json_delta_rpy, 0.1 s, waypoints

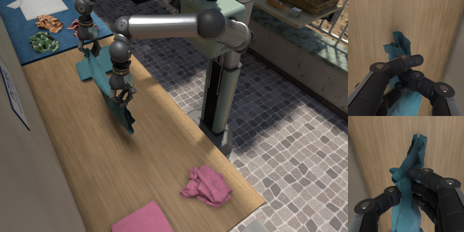R 648 -190 1172, 17 1 -99, -99 1 -17, 1, tips 0 -7 143, 23 11 146, 0 12 146, -23 11 147. L 661 194 1172, 17 1 -98, 98 0 17, 0, tips 0 0 140, 23 14 139, 0 -15 148, -23 11 140. Base. Camera 856 879 1898, -35 -53 -77, -83 56 -1

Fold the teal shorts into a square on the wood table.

{"right": {"position": {"x": 0.4, "y": -0.3, "z": 0.0}, "rotation": {"roll": -0.5, "pitch": 0.3, "yaw": -0.1}, "grip": 0.00, "thumb": {"thumb_x": 0.0, "thumb_y": 10.8, "thumb_z": -5.2}, "index": {"index_x": 0.0, "index_y": 0.3, "index_z": 0.1}, "middle": {"middle_x": 0.0, "middle_y": -14.5, "middle_z": -6.1}, "ring": {"ring_x": 0.0, "ring_y": -0.2, "ring_z": -0.1}}, "left": {"position": {"x": 0.6, "y": 0.1, "z": -0.3}, "thumb": {"thumb_x": 0.0, "thumb_y": -17.8, "thumb_z": -13.3}, "index": {"index_x": 0.0, "index_y": -0.3, "index_z": -0.1}, "middle": {"middle_x": 0.0, "middle_y": 23.5, "middle_z": -10.3}, "ring": {"ring_x": 0.0, "ring_y": 2.5, "ring_z": -2.5}}, "base": {"forward": 0.2, "left": -0.1, "turn_left": 0.0}}
